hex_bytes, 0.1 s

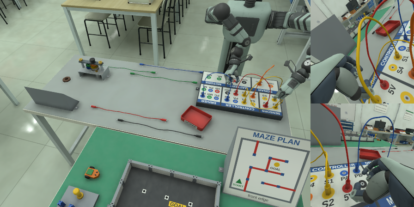R 417 838 918, 25 74 -62, -86 -12 -49, 14, tips 15 21 90, 14 58 91, 6 37 61, -8 34 55. L 583 796 774, -25 95 17, 67 5 74, 15, tips 14 -20 90, 14 -58 92, 5 -36 62, -9 -34 56. Base. Camera 925, -4 73 69, 100 5 0

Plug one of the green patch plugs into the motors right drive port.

81780C7D58197DB7F3D198008008008008008008008008008008008008247FB741806755780D10800800800800800800800800800800800800800800800
